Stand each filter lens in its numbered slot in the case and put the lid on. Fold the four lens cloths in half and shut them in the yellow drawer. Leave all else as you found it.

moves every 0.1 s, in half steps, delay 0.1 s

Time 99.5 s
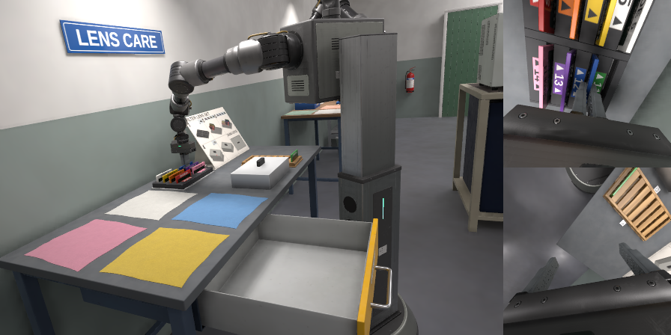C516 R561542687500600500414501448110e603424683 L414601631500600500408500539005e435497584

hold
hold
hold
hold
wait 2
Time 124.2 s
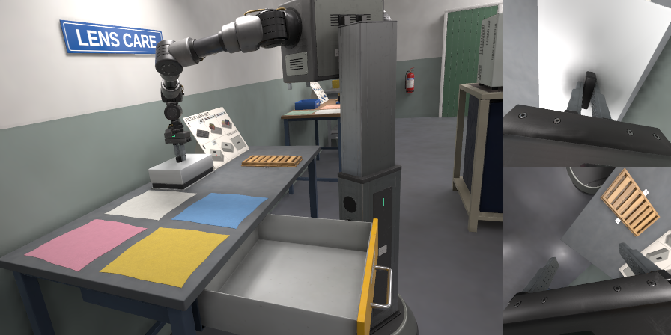C516 R561524687501600500414501448110e603406683 L413586614500600500408500539016e429479568

L500510500
L502510501
L502508501
L502510501
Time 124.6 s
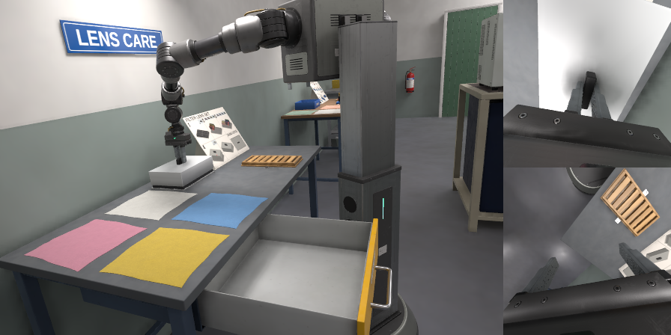C516 R561524687501600500414501448110e603406683 L413589614500600500408500539016e430481568

L501510498
L501510498
L501510498
L502510501
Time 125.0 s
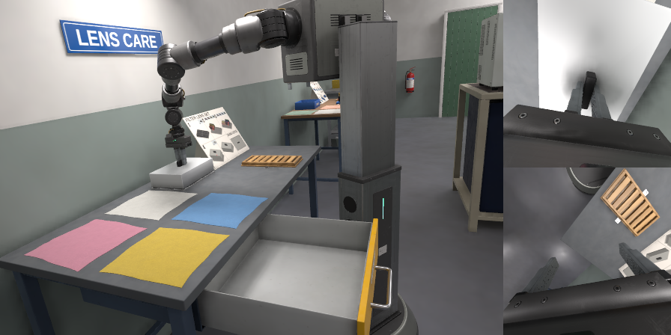C516 R561524687501600500414501448110e603406683 L413591614500600500408500539016e430482569

L500508500
L500498500
hold
hold
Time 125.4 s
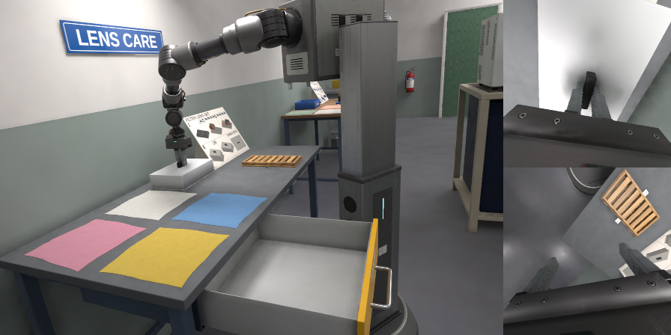C516 R562524687500600500414500448110e603406683 L413592614500600500408500540016e430483569

hold
hold
hold
hold
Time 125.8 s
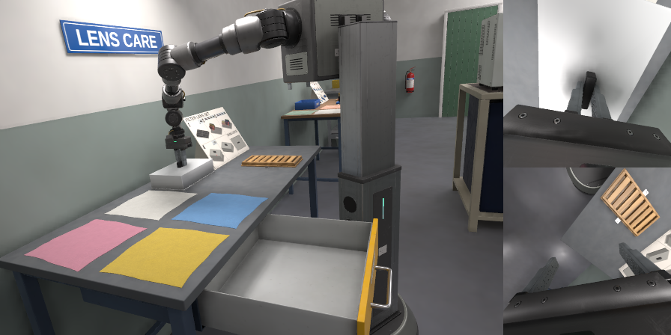C516 R561524687501600500414501448110e603406683 L413592614500600500408500539016e430483569

L500500500
L500504500
L502508501
L502510501
hold
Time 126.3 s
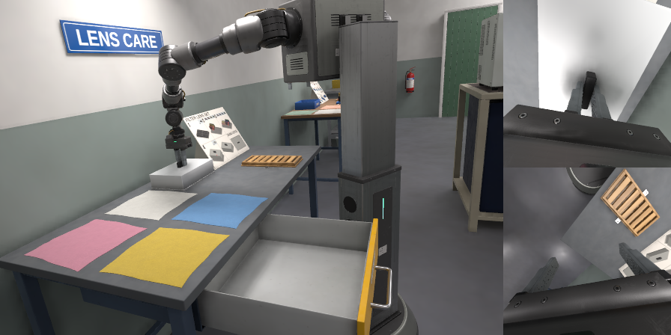C516 R562524687500600500414500448110e603406683 L413592614500600500408500539016e430483569

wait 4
L500508500501500498540
L500506500501500498540
L500504500500500500540
L500504500500500500540
